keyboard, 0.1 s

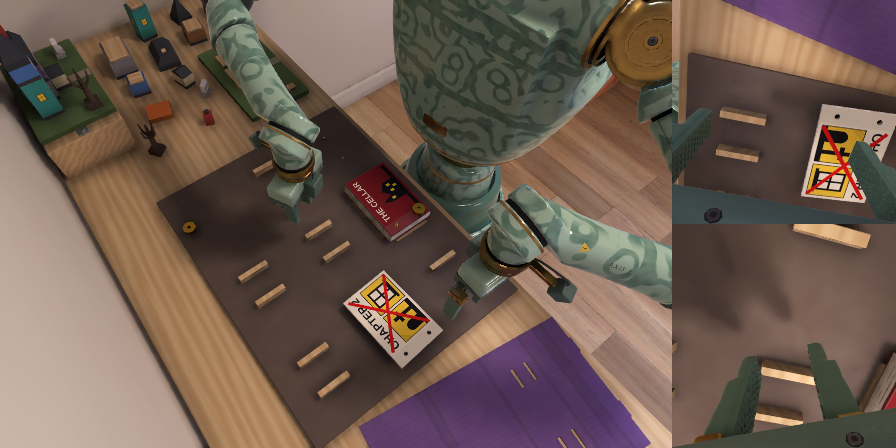R -70 750 478, 1 100 0, 45 0 89, 38. L 222 687 284, -1 100 0, -81 0 -58, 110. Base. Camera 823, 0 86 51, 100 0 0

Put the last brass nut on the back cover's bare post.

R> a18 s1 q8
